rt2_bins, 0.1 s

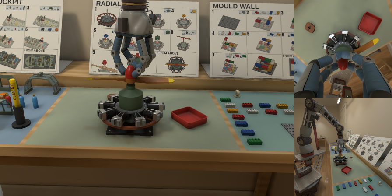R 738 212 158, 0 0 -100, 34 -94 0, 0, tips 18 -7 140, 18 3 138, -18 17 144, -18 -19 145. Base. Camera 390 -319 355, 55 74 -40, 81 -59 2

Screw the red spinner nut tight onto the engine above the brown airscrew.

0 128 125 128 129 128 87 255 128 123 130 128 135 132 128 134 133 128 122 133 128 128 128
